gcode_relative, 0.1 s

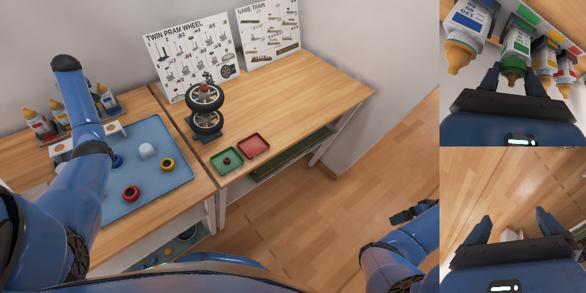R 367 -642 711, 0 0 -100, 0 100 0, 94. L 656 658 907, 29 50 -81, -87 50 0, 52. Base. Head 7 55. Camera 102 9 1448, 57 7 -82, 12 -99 0

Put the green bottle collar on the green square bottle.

T2 G91 G1 X0.3 Y-0.1 Z-0.4 A0.0 B0.0 C0.0 S66.1
